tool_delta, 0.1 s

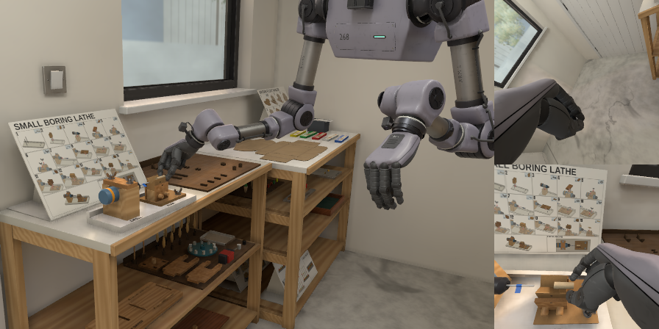R -244 400 1370, -30 88 -37, -66 9 75, 10, tips 15 29 124, 22 61 126, 5 46 63, -12 43 56, -28 40 50. L 283 280 841, 12 99 -11, 84 -4 54, 0, tips 14 -41 123, 21 -51 125, 5 -50 125, -11 -51 122, -29 -52 109. Base. Camera 493, 1 25 97, 100 -4 0

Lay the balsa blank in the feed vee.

R496501498500500500499t500500500i500502500m500498507r500498506l500499505 L500500500500500500501t501498499i500503499m500501500r500500500 B500500500
